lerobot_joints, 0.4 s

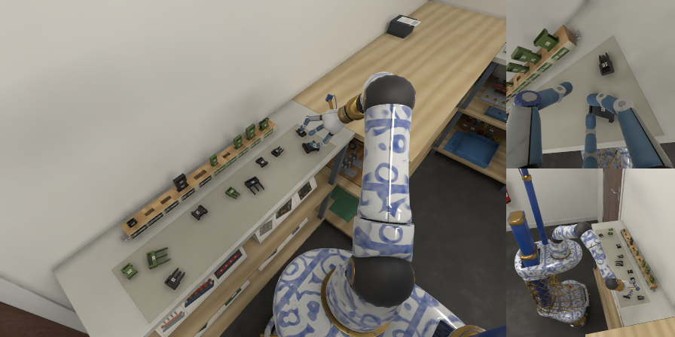R joints 53 52 -11 82 61 57 51, 484 -421 61, 61 21 -77, -65 -42 -63, 38, tips 0 -39 147, 2 1 143, -34 20 147. Torso joints 508. Base. Camera 101 283 793, 45 -45 -77, -73 -69 -2
{"j1.pos": 53.2, "j2.pos": 51.7, "j3.pos": -10.8, "j4.pos": 81.9, "j5.pos": 61.2, "j6.pos": 56.9, "j7.pos": 50.8, "grip.pos": 27, "thumb_x.pos": 0.0, "thumb_y.pos": -39.1, "thumb_z.pos": 146.6, "index_x.pos": 2.1, "index_y.pos": 1.1, "index_z.pos": 142.8, "middle_x.pos": -34.3, "middle_y.pos": 20.1, "middle_z.pos": 146.6, "t1.pos": 508.1, "forward.pos": 0.0, "left.pos": 0.0, "turn_left.pos": 0.0}

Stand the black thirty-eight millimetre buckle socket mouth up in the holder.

{"j1.pos": 42.9, "j2.pos": 57.0, "j3.pos": -24.8, "j4.pos": 69.2, "j5.pos": 46.6, "j6.pos": 65.8, "j7.pos": 89.9, "grip.pos": 27, "thumb_x.pos": 0.0, "thumb_y.pos": -39.1, "thumb_z.pos": 146.6, "index_x.pos": 1.9, "index_y.pos": 1.9, "index_z.pos": 143.3, "middle_x.pos": -34.3, "middle_y.pos": 20.2, "middle_z.pos": 146.6, "t1.pos": 508.1, "forward.pos": 0.0, "left.pos": 0.0, "turn_left.pos": 0.0}
